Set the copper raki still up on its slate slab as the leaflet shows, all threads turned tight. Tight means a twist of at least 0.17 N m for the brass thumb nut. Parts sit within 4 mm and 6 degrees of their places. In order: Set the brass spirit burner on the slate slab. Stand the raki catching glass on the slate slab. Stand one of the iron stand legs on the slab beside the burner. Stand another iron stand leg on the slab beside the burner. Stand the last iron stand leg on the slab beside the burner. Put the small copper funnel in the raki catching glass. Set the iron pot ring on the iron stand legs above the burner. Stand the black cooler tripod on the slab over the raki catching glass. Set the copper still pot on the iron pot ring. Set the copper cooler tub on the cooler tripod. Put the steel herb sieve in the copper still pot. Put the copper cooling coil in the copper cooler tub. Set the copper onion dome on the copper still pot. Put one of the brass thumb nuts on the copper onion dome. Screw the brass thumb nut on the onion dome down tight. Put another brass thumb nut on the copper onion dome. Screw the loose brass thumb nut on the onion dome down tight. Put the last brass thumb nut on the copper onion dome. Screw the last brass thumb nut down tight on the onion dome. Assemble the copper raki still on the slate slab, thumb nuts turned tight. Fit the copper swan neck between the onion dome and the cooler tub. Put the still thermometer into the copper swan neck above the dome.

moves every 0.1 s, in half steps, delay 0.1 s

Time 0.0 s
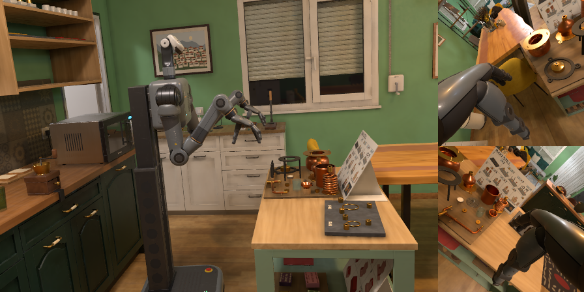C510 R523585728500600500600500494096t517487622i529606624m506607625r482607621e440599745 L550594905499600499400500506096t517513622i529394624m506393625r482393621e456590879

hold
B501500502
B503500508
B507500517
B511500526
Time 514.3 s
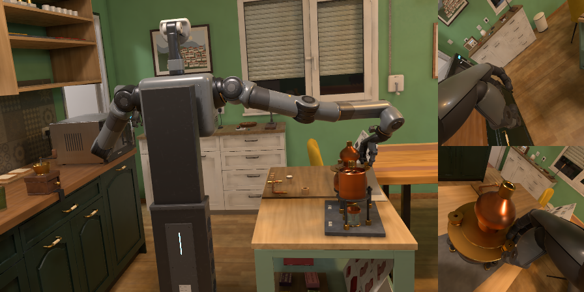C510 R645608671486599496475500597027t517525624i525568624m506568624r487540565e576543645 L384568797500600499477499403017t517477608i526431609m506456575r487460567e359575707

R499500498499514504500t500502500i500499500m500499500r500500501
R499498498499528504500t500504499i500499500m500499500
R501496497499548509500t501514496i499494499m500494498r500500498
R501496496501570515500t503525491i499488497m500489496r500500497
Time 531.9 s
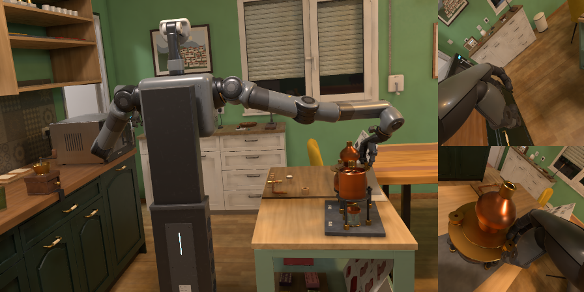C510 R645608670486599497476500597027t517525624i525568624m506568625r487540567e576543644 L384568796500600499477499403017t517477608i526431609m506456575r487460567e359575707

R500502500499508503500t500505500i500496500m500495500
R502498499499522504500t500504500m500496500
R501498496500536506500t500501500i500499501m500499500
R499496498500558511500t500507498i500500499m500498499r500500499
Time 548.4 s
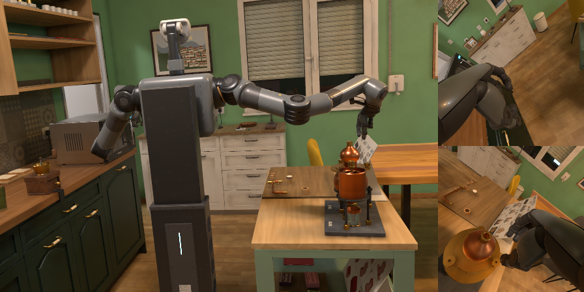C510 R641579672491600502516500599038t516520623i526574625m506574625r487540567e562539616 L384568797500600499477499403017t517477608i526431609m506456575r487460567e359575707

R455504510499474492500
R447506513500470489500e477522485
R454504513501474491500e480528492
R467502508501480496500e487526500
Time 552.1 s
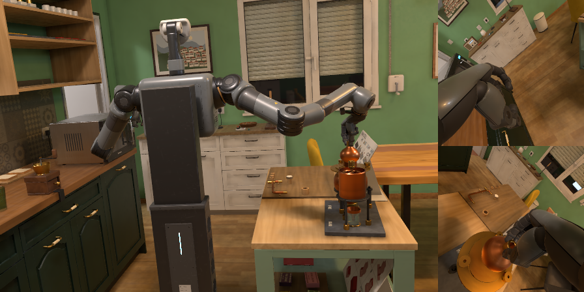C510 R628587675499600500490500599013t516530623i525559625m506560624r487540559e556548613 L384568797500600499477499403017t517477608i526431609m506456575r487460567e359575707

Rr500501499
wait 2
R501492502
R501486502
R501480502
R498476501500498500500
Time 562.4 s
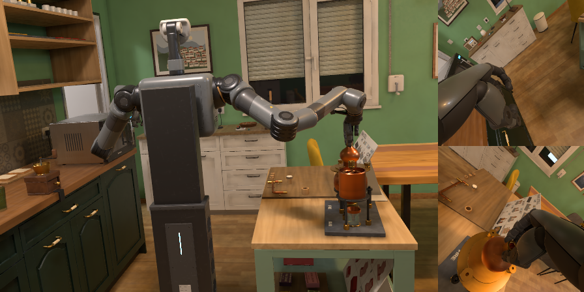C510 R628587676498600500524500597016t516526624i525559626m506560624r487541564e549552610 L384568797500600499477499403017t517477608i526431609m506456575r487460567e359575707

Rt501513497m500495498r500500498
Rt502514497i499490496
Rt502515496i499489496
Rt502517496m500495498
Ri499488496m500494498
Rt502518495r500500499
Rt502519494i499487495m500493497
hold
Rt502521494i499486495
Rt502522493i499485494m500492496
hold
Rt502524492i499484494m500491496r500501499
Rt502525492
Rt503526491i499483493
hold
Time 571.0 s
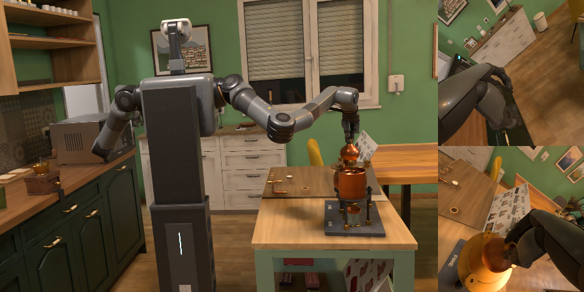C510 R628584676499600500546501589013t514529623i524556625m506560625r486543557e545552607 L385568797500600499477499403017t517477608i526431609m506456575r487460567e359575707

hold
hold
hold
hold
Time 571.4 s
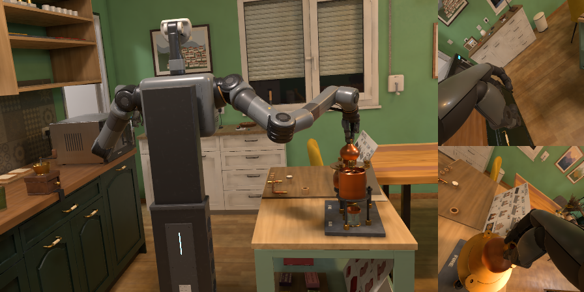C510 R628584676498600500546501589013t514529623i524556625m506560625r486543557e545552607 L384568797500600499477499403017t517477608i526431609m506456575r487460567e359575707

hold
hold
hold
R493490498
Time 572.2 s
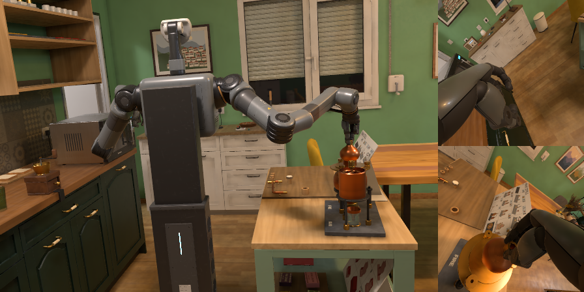C510 R627585676498600500546501589013t514529623i524556625m506560625r486543557e545553607 L384568797500600499477499403017t517477608i526431609m506456575r487460567e359575707

R496494499
R496492499
hold
hold
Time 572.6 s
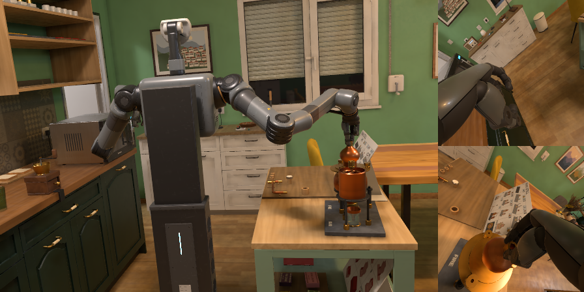C510 R627587676499600500546501589013t514529623i524556625m506560625r486543557e545553607 L384568797500600499477499403017t517477608i526431609m506456575r487460567e359575707

R497488499
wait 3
R496498499t507536485i498480491m500483491
Rt503516496i499491497m500492497
R496500499t500499500i500501500m500501500
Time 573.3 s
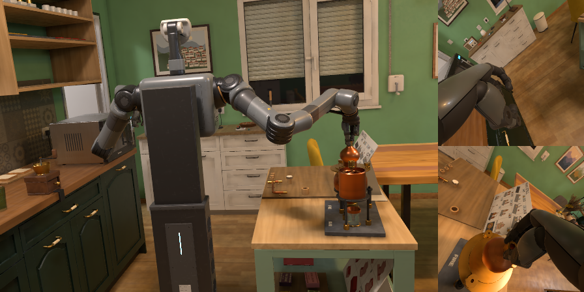C510 R627587676498600500546501589013t514529623i524556625m506560625r486543557e544553607 L384568797500600499477499403017t517477608i526431609m506456575r487460567e359575707

Ri500501500m500501500
Rt500499500i500502500m500502500
Rt500499500i500502500
Rt501496499i500504499m500504499
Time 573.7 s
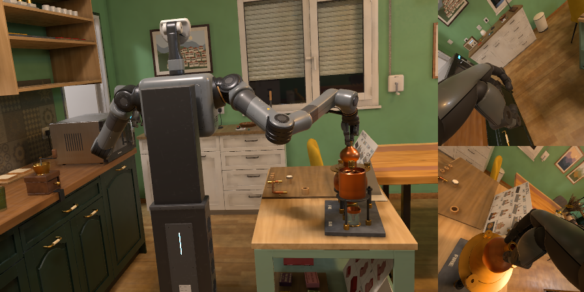C510 R627587676499600500546500589017t513527623i524558626m506563626r486543557e544553607 L384568797500600499477499403017t517477608i526431609m506456575r487460567e359575707

Rt502492500i501513499m500509499r500499504
Rt502492500i501514499m500511499r500498506
R500500500t502497501m500507500r500498507
Rr500499505
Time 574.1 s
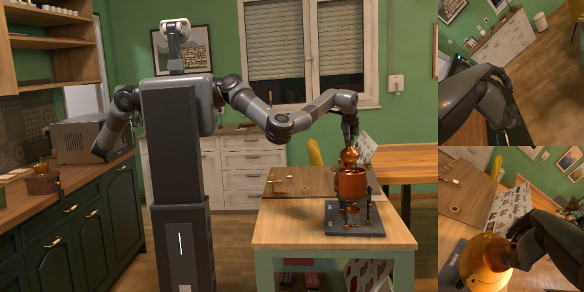C510 R627587676499600500546501589036t515519623i526571624m506572625r487541561e544553607 L384568797500600499477499403017t517477608i526431609m506456575r487460567e359575707

Ri500501500r500500504
Rt501501500
hold
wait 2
R500496500
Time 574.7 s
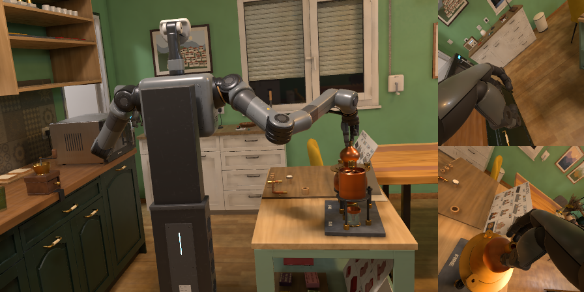C510 R627587676499600500546501589036t517520624i526573624m506574625r487541566e544553607 L384568797500600499477499403017t517477608i526431609m506456575r487460567e359575707

R500476500
R499454503
R489458523502510499500
R476478551506522500500
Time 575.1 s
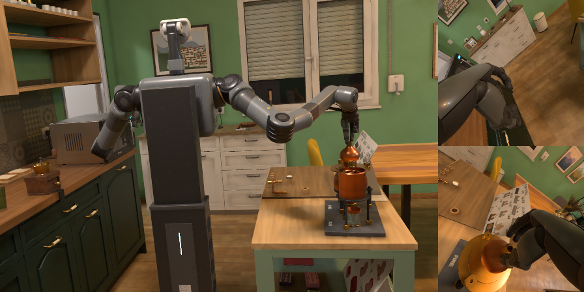C510 R627582677499600500546501589036t517521624i526573624m506574625r487541566e545552607 L384568797500600499477499403017t517477608i526431609m506456575r487460567e359575707

R469510573508526499500
R465536585506526498500
R462550588506526498500
R462550588508524499500
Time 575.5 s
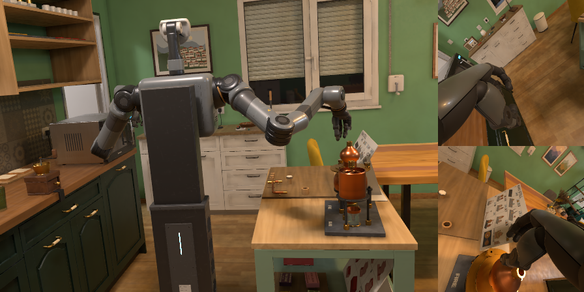C510 R622582688499600504559497581036t517521624i526573624m506574625r487541566e545556609 L384568797500600499477499403017t517477608i526431609m506456575r487460567e359575707

R460550587508524499500
R460550587506524498500
R457552586506524498500
R451552582508526497500
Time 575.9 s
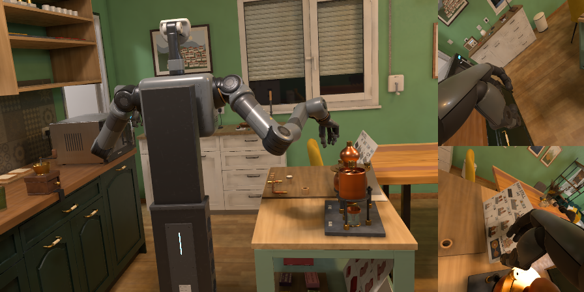C510 R613594710502600508574493567036t517521624i526573624m506574625r487541566e543567617 L384568797500600499477499403017t517477608i526431609m506456575r487460567e359575707

R448552579508526497500
R445552576505526496500
R439552573505526496500
R436552568505524496500
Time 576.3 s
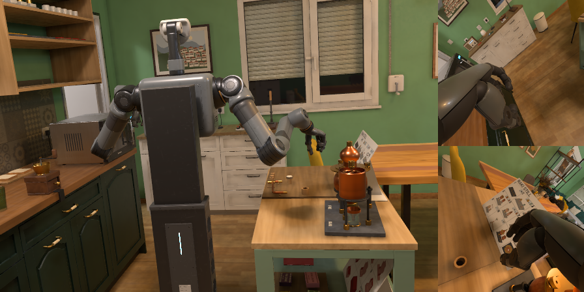C510 R602606728506599512585489551036t517521624i526573624m506574625r487541566e538579630 L384568797500600499477499403017t517477608i526431609m506456575r487460567e359575707

R432552565505524496500
R429552562505524496500
R424552560505524496500e452528554
R421550557505524496500e474516546
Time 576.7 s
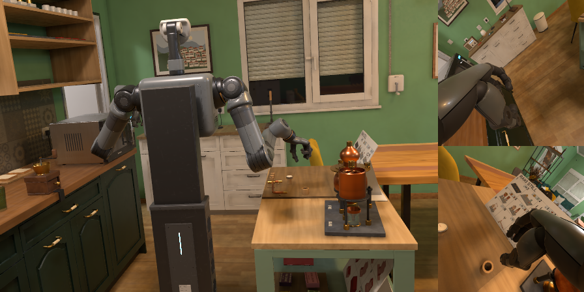C510 R587617742511598514593485534036t517521624i526573624m506574625r487541566e527588644 L384568797500600499477499403017t517477608i526431609m506456575r487460566e359575707

R418552556505526496500e492510543
R419552553507526495500e498508548
R421558552505524496500e503506554
R424562549505524496500e502504563
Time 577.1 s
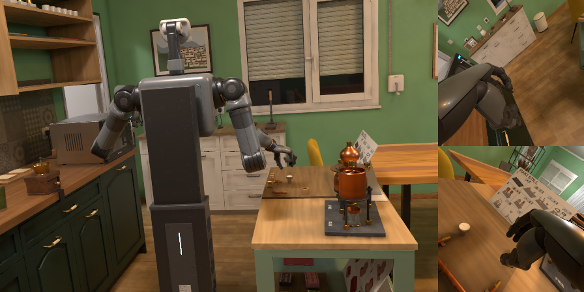C510 R572626753516598515596481518036t517521624i526573624m506574625r487541566e524591654 L384568797500600499477499403017t517477608i526431609m506456575r487460567e359575707

R433572544505526496500e498502569
R443580536505528496500e496500572
R464570524505522496500e496498559
R483552511503514497500e501496538
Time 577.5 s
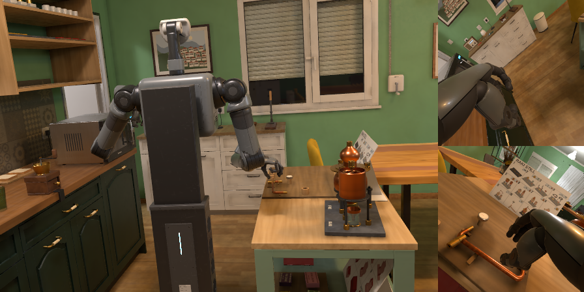C510 R555643764524596514597476496036t517521624i526573624m506574625r487541566e523592669 L384568797500600499477499403017t517477608i526431609m506456575r487460567e359575707

R494530502500508500500e502498518
Re502500506
R501500497501500502500
hold
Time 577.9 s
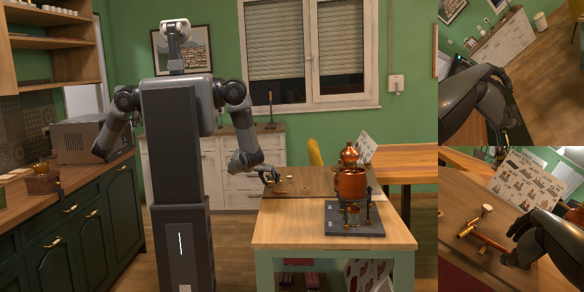C510 R553650765527595513596474489036t517521624i526573624m506574625r487541566e523592675 L384568797500600499477499403017t517477608i526431609m506456575r487460567e359575707

R500500500
hold
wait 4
R502502499
R504504501
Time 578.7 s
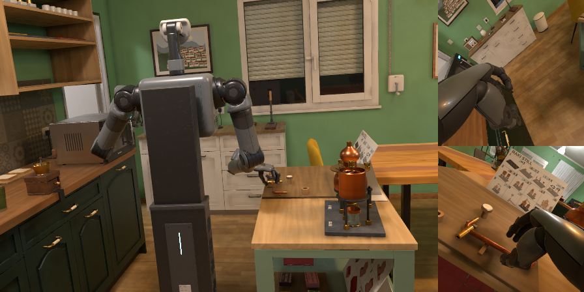C510 R553650765527595514596475489036t517521624i526573624m506574625r487541566e524592674 L384568797500600499477499403017t517477608i526431609m506456575r487460567e359575707

R504504501
hold
hold
R501500497t500501500m500498500
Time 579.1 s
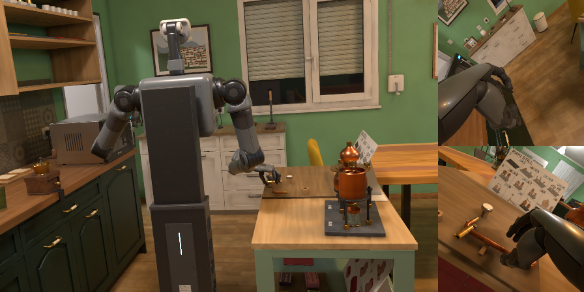C510 R554651765527595514596475489036t517521624i526573624m506574625r487541566e524591674 L384568797500600499477499403017t517477608i526431609m506456575r487460567e359575707

R501502497t500505500i500496500m500494500
R503504497
R504506499500502500500t500505500i500496501m500494500
R504510499t500505500i500496501m500495500
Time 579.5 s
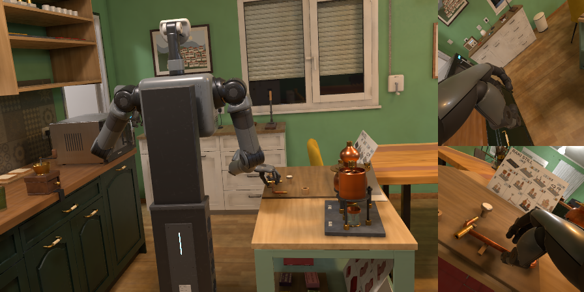C510 R554651765527595514596475489028t517525624i526570624m506568625r487541566e524591674 L384568797500600499477499403017t517477608i526431609m506456575r487460567e359575707

R502512499t500504500i500495500
R501514497t500504499i500496499m500497499
R501514497t501514496i499492498m500493497r500500498
R500512500t500501500i500499500m500500499r500500501
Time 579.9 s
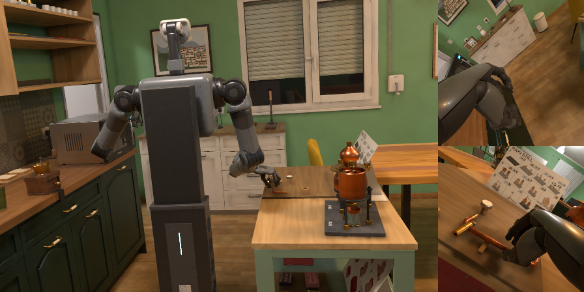C510 R555654764527595514596475488018t517530623i525565624m506564624r487541566e524591675 L384568797500600499477499403017t517477608i526431609m506456575r487460567e359575707

R500512500m500502501r500500501
R500510500t499493502
R500506500
Rt500499500
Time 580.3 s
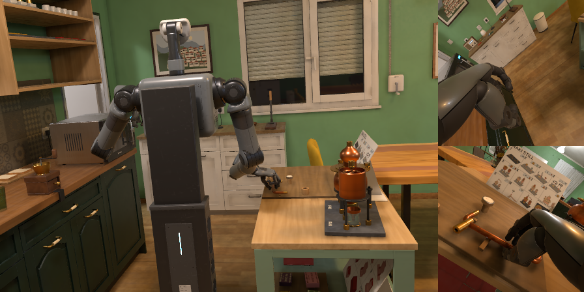C510 R555657764527595514596475488018t517530624i525564625m506564625r487541567e523591675 L384568797500600499477499403017t517477608i526431609m506456575r487460567e359575707

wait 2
Rt500505500i500495500m500494500
hold
Ri499495500m500494500
Rt500504500i499494500m500499500
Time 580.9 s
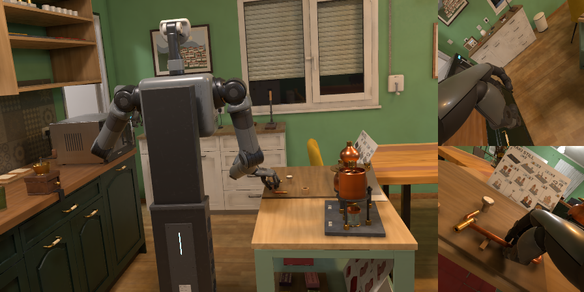C510 R555657764527595514596475488010t517533624i525560625m506560625r487541567e523591675 L384568797500600499477499403017t517477608i526431609m506456575r487460567e359575707

Rt501506498i500496499m500496498
R500502500t503523491i499489495m500489494r500500497
Rt505536482i499482491m500482490
Rt506539478i498480490m500480489r500500497
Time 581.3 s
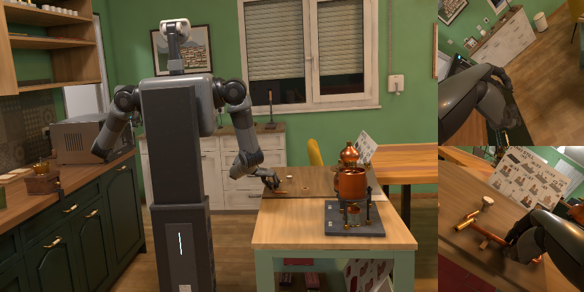C510 R555657764527595514596475488006t517535623i525558624m506558624r487541565e523591675 L384568797500600499477499403017t517477608i526431609m506456575r487460567e359575707

Ri498479491r500500497
Rr500500497
Rm500480489r500500497
Ri498478490r500500497
hold
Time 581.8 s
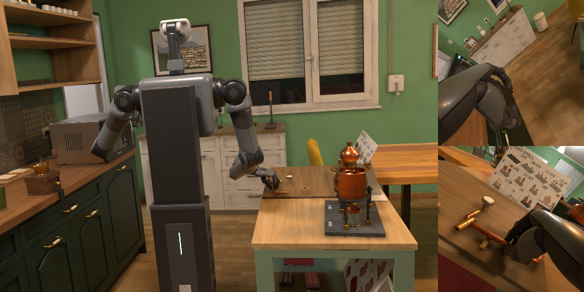C510 R555657764527595514596475488005t517537623i525559625m506558624r487541561e523591675 L384568797500600499477499403017t517477608i526431609m506456575r487460567e359575707

R500496500t506537480r500501497 L500496500
R500486500498502501500e501484504 L500486500e500484500
R502470499e501466504 L500470500e499468498
R500456500500500500500r500501499e501456502 L500456500e500458500
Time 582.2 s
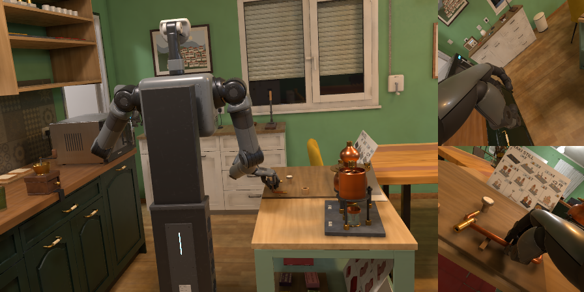C510 R555656764527595513596475488005t516537623i525559625m506558624r487541558e523590675 L384567797500600499477499403017t517477608i526431609m506456575r487460567e359574707

R499446498e501458496 L499448498e499454504
R500446500e501458497 L499448498e499456504
R500452500e500458500 L499454498e501458502
R500458500e500458500 L500460500e500458500
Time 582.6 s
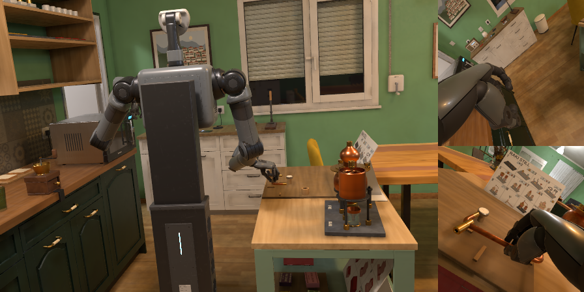C510 R555645764527596513596475488005t516537623i525559625m506558624r486542557e524581675 L384556797500600499477499403017t517477608i526431609m506456575r487460567e358564708

R500458500e500458500 L500460500e500458500
R500458500e500458500 L500460500e499458498
R500456500e500458500 L501458497e500458500
R500458500e500458500 L499460498e499460498
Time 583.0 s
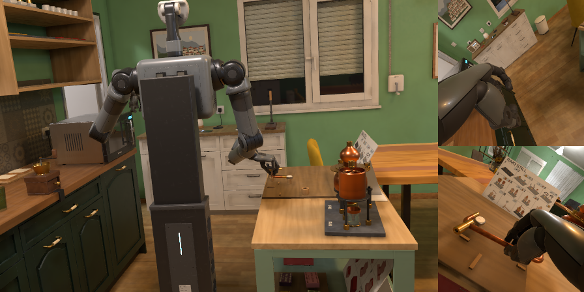C510 R555636765527596513596475488005t516537623i525559625m506558624r486542557e524572675 L384547797500600499477499403017t517477608i526431609m506456575r487460567e358555708

R500468500e499458503 L500468500e502462493
R500482500e498468505 L500482500e502474493
hold
hold
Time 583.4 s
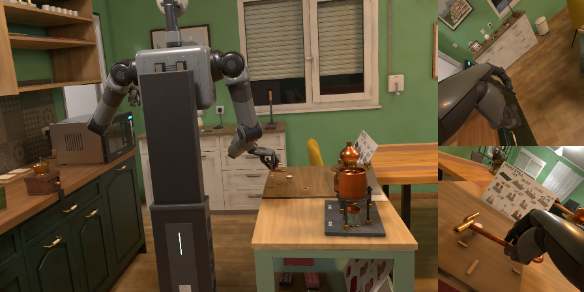C510 R555629765527596513596475488005t516537623i525559625m506558624r486542557e523564676 L384540797500600499477499403017t517477608i526431609m506456575r487460567e359547707

hold
hold
R498496501
R486484509501498508500
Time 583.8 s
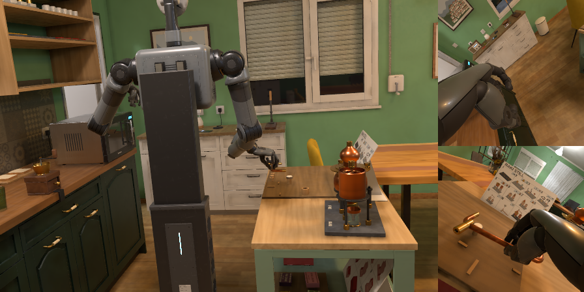C510 R555630765527596513596475488005t516537623i525559625m506558624r486542557e523564676 L384540797500600499477499403017t517477608i526431609m506456575r487460567e359547707

R470468522501496519500e509498501
R457456533502494529500e514496508
R449448540502492533500e503498514
R444444544501490538500e503496520
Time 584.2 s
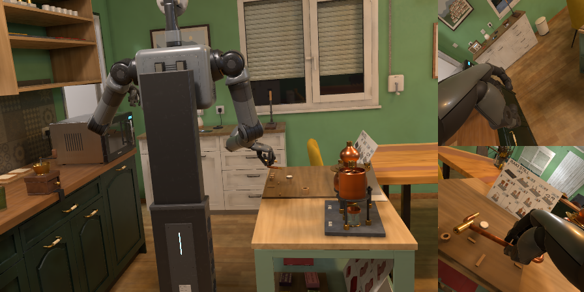C510 R549624769514598514599487490005t516537623i525559625m506558624r486542557e525563677 L384540797500600499477499403017t517477608i526431609m506456575r487460567e359547707

R444442544501490538500e508492527
R444442544501492538500e501492532
R444444544501492538500e503492537
R444446544501492538500e506488540
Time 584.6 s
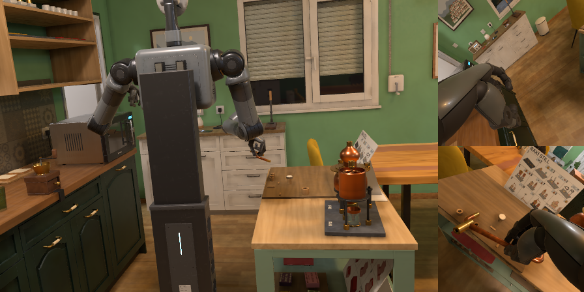C510 R536612779485598515599515497005t516537623i525559625m506558624r486542557e525562682 L384540797500600499477499403017t517477608i526431609m506456575r487460567e359547707

R444446544501492538500e503486544
R444446544501492538500e508482546
R444446544501492538500e505482547
R446446545500492536500e505478547
